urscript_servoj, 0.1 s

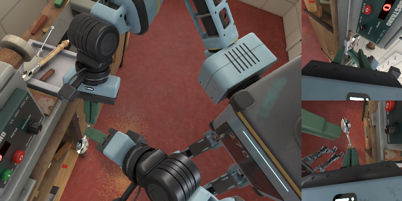R joints 4 133 21 105 143 -57 150, 492 -304 310, 21 34 -92, 77 -64 -6, 2. L joints 136 -2 -95 80 -84 37 -59, 504 -242 337, 29 -74 -60, 38 -49 79, 40. Torso joints 429. Camera 556 -113 798, -40 -30 -87, -84 50 22
servoj([0.0698, 2.3265, 0.3743, 1.8282, 2.4951, -0.9963, 2.6254]) # right
rq_move(250) # right
servoj([2.3668, -0.0318, -1.6584, 1.4023, -1.4704, 0.6460, -1.0308]) # left
rq_move(162) # left
set_torso([0.429])

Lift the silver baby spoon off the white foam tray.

servoj([0.0699, 2.3259, 0.3735, 1.8277, 2.4948, -0.9969, 2.6244]) # right
rq_move(254) # right
servoj([2.3612, -0.0387, -1.6614, 1.3945, -1.4737, 0.6427, -1.0322]) # left
rq_move(208) # left
